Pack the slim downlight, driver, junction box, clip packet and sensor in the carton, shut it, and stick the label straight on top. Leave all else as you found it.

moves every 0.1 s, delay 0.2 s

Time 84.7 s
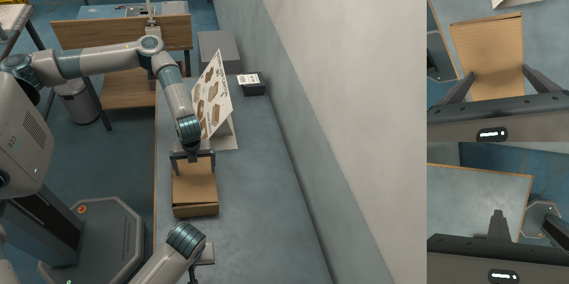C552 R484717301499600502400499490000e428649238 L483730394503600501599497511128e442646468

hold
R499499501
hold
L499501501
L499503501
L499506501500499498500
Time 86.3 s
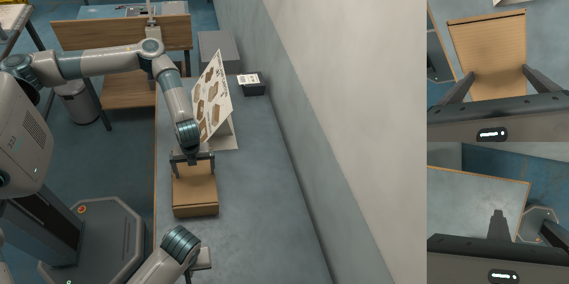C552 R483717298500600500401500487000e425648236 L483736394504600500599496512128e442649468

hold
hold
L499490501
L500477502499499499491
L501461510494493501500
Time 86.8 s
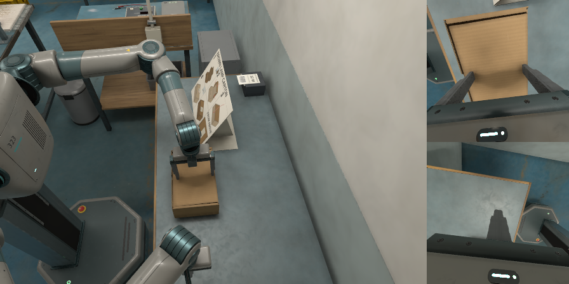C552 R483717298500600500401500487000e425648236 L483737394504600500599496512128e442650467

L502451519488486504487
L503448527482479508500
L504449532477475510488
L505451534475473511500
L506453535474472511487
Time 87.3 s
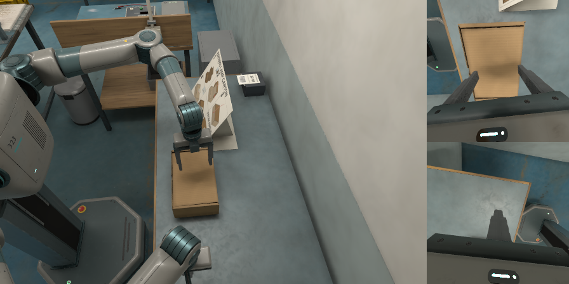C552 R483717298500600501401500487000e425648236 L483723399501599490597501526106e438644478

L507454537474472511500e466506553
L509455539474472511487
L510456541474472511500
L511457543473472511487
L511457544473472511500
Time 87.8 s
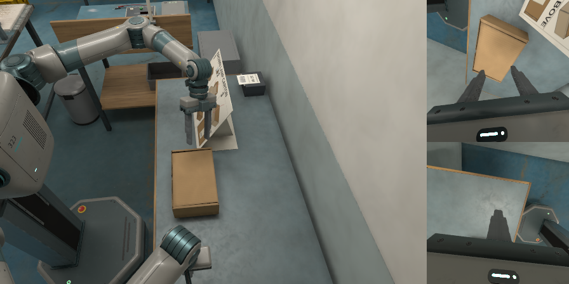C552 R483717298500600501401500487000e425648236 L487702414498588453577531556068e424646503

L512458545474472511487
L513457545474472511500
L514458545474472511488
L514459545474473511500
L513462543476475510500
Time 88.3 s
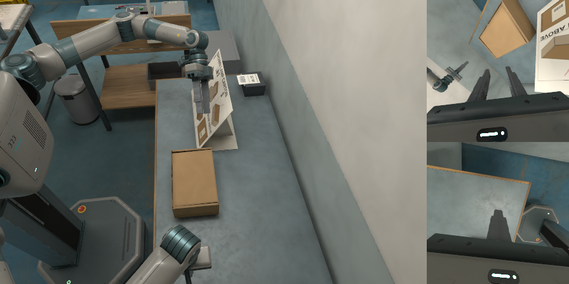C552 R483717298500600500401500487000e425648236 L492684433513564424542565562042e406651520

L509473530483482507500
L504485516
hold
hold
hold
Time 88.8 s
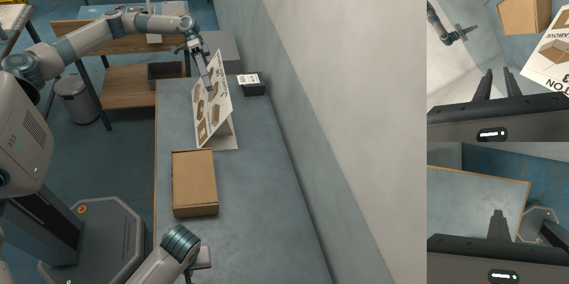C552 R483717298500600500401500487000e425648236 L496671449532542415515586549030e393654528

L499499499
hold
hold
L499499499
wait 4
B502506500
B504516499
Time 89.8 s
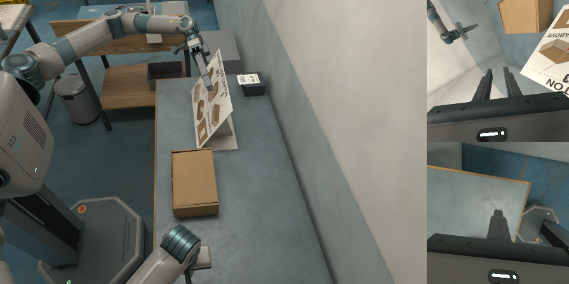C552 R483717298500600500401500487000e425648236 L497670448532542415515586548030e393654528

B508527498
B511537498
B513546498
B515553498
B517558497
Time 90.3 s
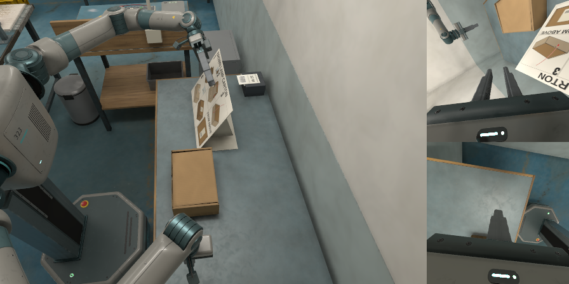C552 R485717308500600501401500488000e427648246 L499670458532542415515586549030e396654539

B518562497
B518563497
B518562497
B518560497
B516556497
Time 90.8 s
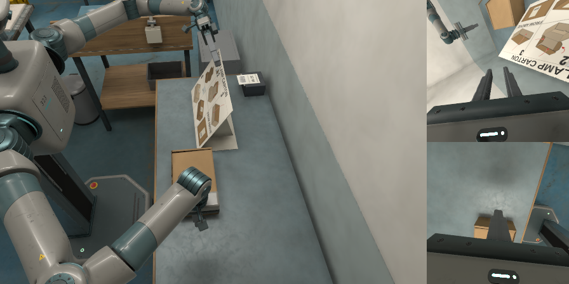C552 R489717339500600500401500489000e430648278 L505670489531542415515586548030e402654571

B514549497
L498498497 B512540498
B509531499
B506520499
B503509499
